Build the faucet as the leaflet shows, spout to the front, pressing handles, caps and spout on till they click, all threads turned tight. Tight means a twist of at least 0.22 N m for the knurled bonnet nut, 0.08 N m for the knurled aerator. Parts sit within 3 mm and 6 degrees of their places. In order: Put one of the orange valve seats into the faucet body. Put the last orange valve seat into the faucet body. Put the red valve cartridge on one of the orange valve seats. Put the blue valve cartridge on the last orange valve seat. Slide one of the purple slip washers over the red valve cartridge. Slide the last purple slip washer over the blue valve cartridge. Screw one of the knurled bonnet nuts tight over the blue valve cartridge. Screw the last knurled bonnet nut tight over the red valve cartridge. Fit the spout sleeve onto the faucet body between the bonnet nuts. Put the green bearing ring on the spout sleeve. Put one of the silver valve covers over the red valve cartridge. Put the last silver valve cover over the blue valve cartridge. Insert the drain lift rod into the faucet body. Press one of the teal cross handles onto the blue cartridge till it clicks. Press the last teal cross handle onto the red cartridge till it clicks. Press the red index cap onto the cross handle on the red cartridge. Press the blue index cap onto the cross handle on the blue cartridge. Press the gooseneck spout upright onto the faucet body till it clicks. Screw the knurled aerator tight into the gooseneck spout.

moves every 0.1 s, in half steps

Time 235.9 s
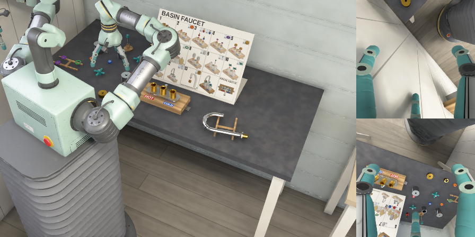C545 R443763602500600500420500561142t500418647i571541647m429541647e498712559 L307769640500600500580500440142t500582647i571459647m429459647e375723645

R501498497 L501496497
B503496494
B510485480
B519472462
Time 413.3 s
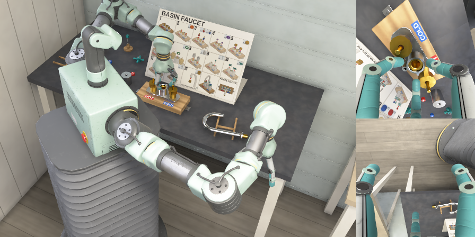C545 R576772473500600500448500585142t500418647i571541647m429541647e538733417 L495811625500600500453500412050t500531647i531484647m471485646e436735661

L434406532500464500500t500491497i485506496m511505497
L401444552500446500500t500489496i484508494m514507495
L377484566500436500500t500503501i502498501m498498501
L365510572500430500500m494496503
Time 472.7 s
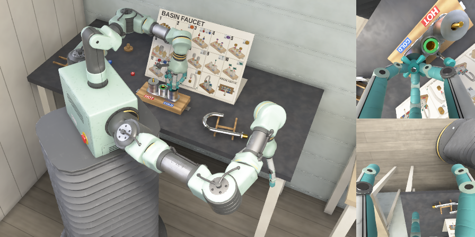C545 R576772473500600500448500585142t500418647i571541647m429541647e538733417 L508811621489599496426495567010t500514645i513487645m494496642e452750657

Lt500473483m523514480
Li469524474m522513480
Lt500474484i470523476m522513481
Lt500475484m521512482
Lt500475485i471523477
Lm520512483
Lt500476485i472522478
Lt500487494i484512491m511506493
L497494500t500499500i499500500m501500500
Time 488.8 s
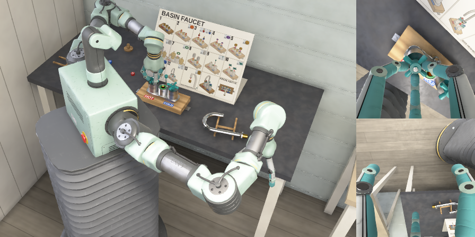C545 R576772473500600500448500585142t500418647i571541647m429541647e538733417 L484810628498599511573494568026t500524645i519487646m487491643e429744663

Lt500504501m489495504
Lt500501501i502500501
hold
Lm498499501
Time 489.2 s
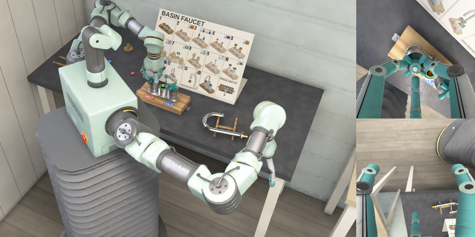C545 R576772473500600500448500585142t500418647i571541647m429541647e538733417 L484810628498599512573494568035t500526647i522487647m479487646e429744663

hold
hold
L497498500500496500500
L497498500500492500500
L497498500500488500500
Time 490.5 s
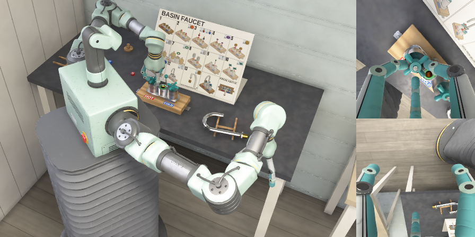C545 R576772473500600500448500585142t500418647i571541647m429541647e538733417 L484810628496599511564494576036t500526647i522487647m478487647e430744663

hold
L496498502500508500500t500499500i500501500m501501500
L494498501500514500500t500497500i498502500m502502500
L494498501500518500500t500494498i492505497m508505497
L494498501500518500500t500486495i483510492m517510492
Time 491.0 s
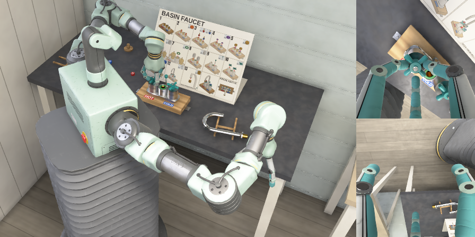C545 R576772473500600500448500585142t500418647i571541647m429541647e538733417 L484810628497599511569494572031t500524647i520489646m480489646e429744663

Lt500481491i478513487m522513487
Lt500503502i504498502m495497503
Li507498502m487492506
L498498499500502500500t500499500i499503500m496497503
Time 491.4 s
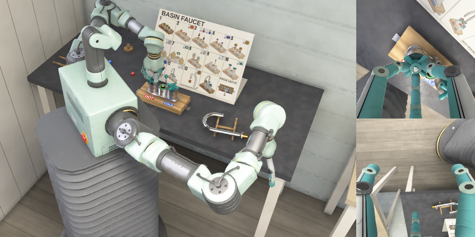C545 R576772473500600500448500585142t500418647i571541647m429541647e538733417 L484810629497599512573494569023t500521646i518489646m485492645e429744663

Lt500488495i484510492m514508493
Lt500479489i473516483m527516483
Lt500485493i481511489m517510490
L498496499t500483491i479515486m514508491
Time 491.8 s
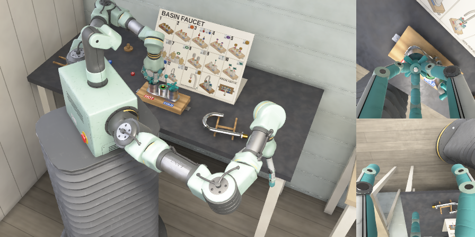C545 R576772473500600500448500585142t500418647i571541647m429541647e538733417 L484810629497599512573494568013t500519645i514490645m493496641e429744663

L498492499t500479489i476518482m517510488
L498490499t500478487i474519480m519511486
L498486499t500476486i474520478m520512484
L498482499t500473483i471523474m523514479
L498480499t500470480i468524469m526516475
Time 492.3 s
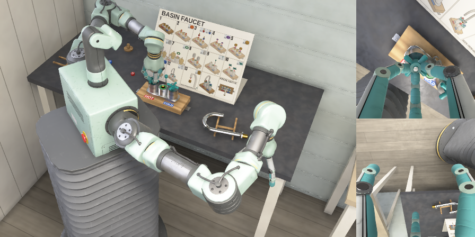C545 R576772473500600500448500585142t500418647i571541647m429541647e538733417 L484810628497599511573494568011t500518645i512489644m494497641e429743663

L498476499t500469478i468525467m527517473
L497484500i468527467m526515475
L497490500t500470480
L497492500
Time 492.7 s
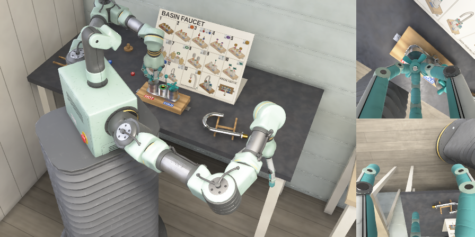C545 R576772473500600500448500585142t500418647i571541647m429541647e538733417 L484807628497599512573494568010t500517644i512489644m495497641e429742663

L497492500i469528466m526514475
hold
hold
hold
hold
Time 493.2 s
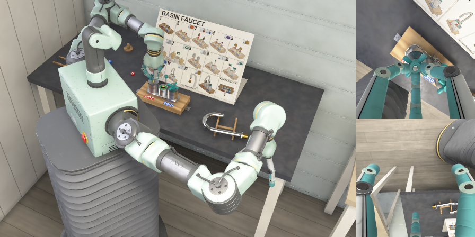C545 R576772473500600500448500585142t500418647i571541647m429541647e538733417 L484806628497599512573494568010t500517644i512490644m495497641e429741663

L498500499500494500500i469529466
L500502500500490500500
L500506500500488500500
L499510502498490499500t500470479i469530465m526513476
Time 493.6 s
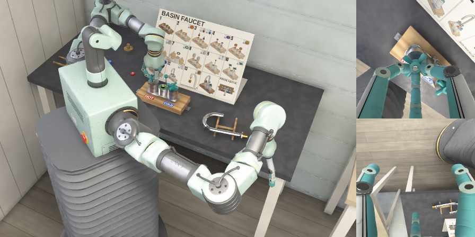C545 R576772473500600500448500585142t500418647i571541647m429541647e538733417 L484807628497599511569494572010t500517644i512490644m495497641e429742663

L497514500
L497514500
L497510500m525512477
hold
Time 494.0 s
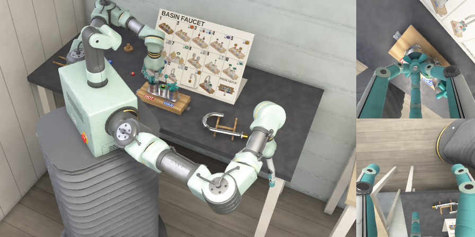C545 R576772473500600500448500585142t500418647i571541647m429541647e538733417 L484809628497599511568494573010t500517644i512490644m495497641e429744663

hold
Li470531465m525512478
hold
hold
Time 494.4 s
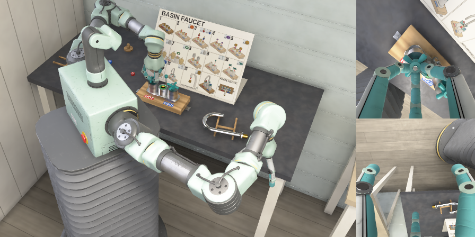C545 R576772473500600500448500585142t500418647i571541647m429541647e538733417 L484809628497599511568494573010t500517644i512490644m495497641e429744663

L497500500500496500500
L497502500
L497508500500496500500t500470480i470532465m524511479
L497514500
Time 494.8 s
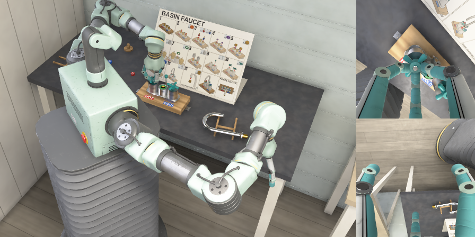C545 R576772473500600500448500585142t500418647i571541647m429541647e538733417 L484810628497599511567494574010t500517644i513490644m495497641e429744663

L497520500
L498522503
L498526503500500500500
L498528503t500471480i465522467m526515473
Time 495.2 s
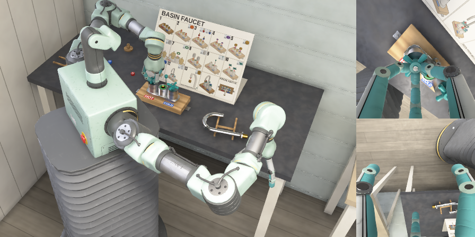C545 R576772472500600500448500585142t500418647i571541647m429541647e538733417 L484811628497599512566493575010t500517644i513490644m496497640e430745663

hold
hold
L495526503
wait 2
L495516503t500473483i466522471m524515477
L495506503t500474484i468521473m523514479
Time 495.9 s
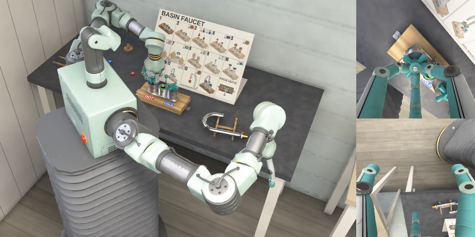C545 R576772473500600500448500585142t500418647i571541647m429541647e539733417 L484811628496599512567493574010t500517643i513490644m496497640e430745663

L495500503t500475485i469521474m522513480
L495496503t500476486i470520475m521513481
L496494502i470520476
L496492502t500477487i471520477m520513482
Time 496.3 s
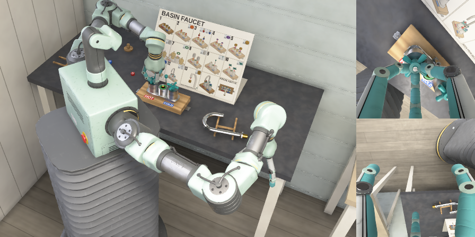C545 R576772473500600500448500585142t500418647i571541647m429541647e538733417 L484811628496599511567494574010t500517644i513489644m495497640e430745663

Lt500478487i472520478m520512483
Lt500478488i473519479m519511484
L496494502t500479488i475519480m518511484
Lt500480489i476518481m517510485
Lt500481490i477517483m516509487
Lt500482490i478517483
L497498500500500500500i478517484m515509488
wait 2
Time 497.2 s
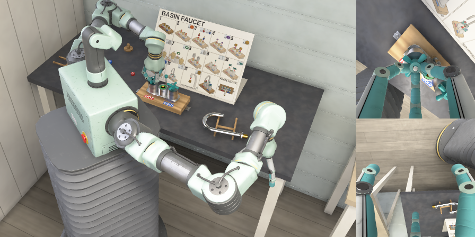C545 R576772473500600500448500585142t500418647i571541647m429541647e538733417 L484810628496599511567494574011t500518644i513489644m495497641e430744663

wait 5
Lt500487494i484512490m511506492
L496496502t500496499i495504498m504502498
L495494503500498497500t500501500i501500500m499500500
Lt500502500i502499500m498499500
Lt500503499i503499499m498499499
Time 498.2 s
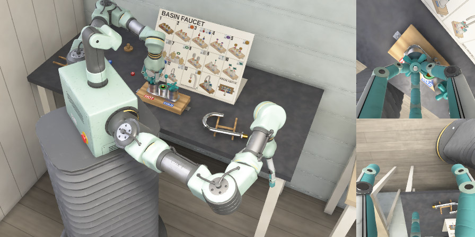C545 R576772473500600500448500585142t500418647i571541647m429541647e538733417 L484810628497599511567494574016t500520645i514488645m493496642e429744663

Lm498499499
Li503500500
Li501500500
Lt500499500
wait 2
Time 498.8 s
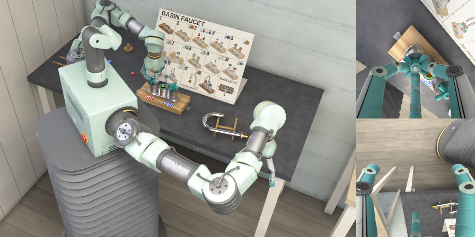C545 R576772473500600500448500585142t500418647i571541647m429541647e538733417 L484810629497599511566494574019t500521644i517488644m491495641e429744663

Lt500499500
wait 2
L498458499
L494426505500498500500
L475420532498494499500
L452450561497488498500t500502501i503499501m492495503
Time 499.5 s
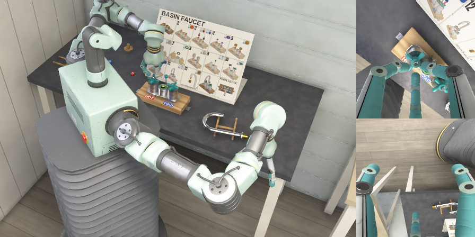C545 R576772473500600500448500585142t500418647i571541647m429541647e538733417 L483801630497599511566494575019t500521644i517488644m491495641e427740663

L433492592492482497500t500504502i504499502m490494505
L422526609491476495500i505500502m490494505
L416548617491474495500t500503501m493496503
L416558617491474495500i502500501
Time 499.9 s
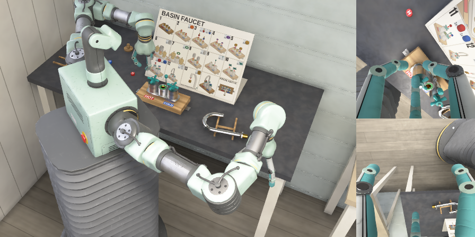C545 R576772473500600500448500585142t500418647i571541647m429541647e538733417 L472803647498600506556496583032t500525646i521487646m480488646e405743663

L420566612492474497500
L424570603492476497500t500501500
L441570578495482496500
L459560552497488498500m499500500
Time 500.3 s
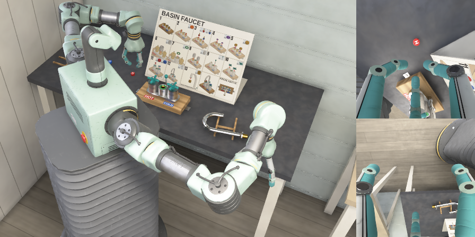C545 R576772473500600500448500585142t500418647i571541647m429541647e538733417 L459815665500600500543500590035t500526646i522487647m479487646e389748660

L480540525
hold
hold
hold
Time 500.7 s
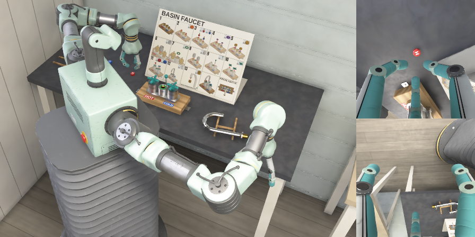C545 R576772473500600500448500585142t500418647i571541647m429541647e538733417 L457820668500600499541500591035t500526646i522487647m478487646e388749659

hold
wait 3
L500496497
hold
hold
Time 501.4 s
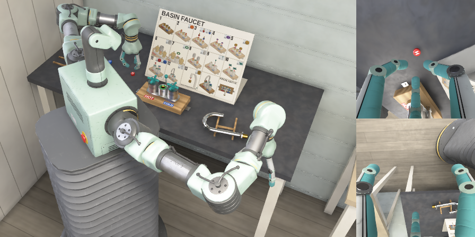C545 R576772473500600500448500585142t500418647i571541647m429541647e538733417 L457820668500600500541500591036t500526646i522487647m478487646e388749659

hold
L494512511
L490528523502500501500
L490546523
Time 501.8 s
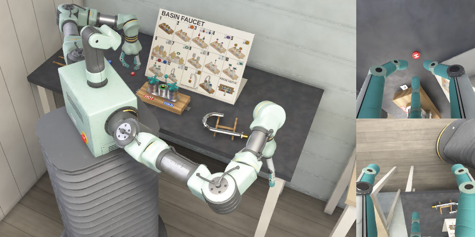C545 R576772473500600500448500585142t500418647i571541647m429541647e538733417 L456823670500600500541500591036t500526646i522487647m478487646e388749659

L492554514t500498500i498501500m502501500
L495556503t500497499i496503499m504502499
L497552500t500498500i499501500m502501500
L498540499t500497500i496502499m503502499
